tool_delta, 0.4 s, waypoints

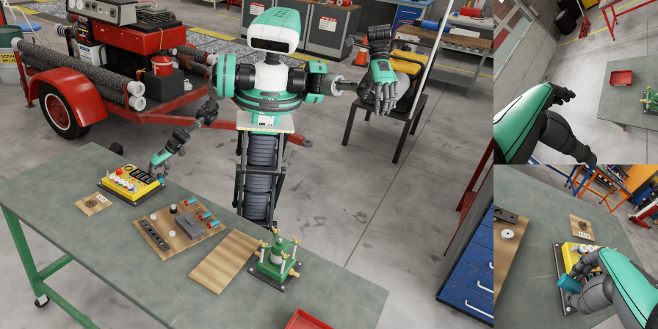R -324 1003 1369, -1 100 0, -94 -1 -34, 21, tips 14 28 124, 23 64 125, 6 64 125, -10 43 56, -22 42 51. L 440 461 1098, 0 100 0, -12 0 99, 96, tips 15 12 123, 21 -106 124, 4 -106 125, -13 -107 122, -28 -104 102. Base. Camera 1103, 4 55 83, 100 -7 0

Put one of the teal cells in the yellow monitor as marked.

R449539499501499567485t501515496i499493498m500492497r500500500l501499501 L500500500
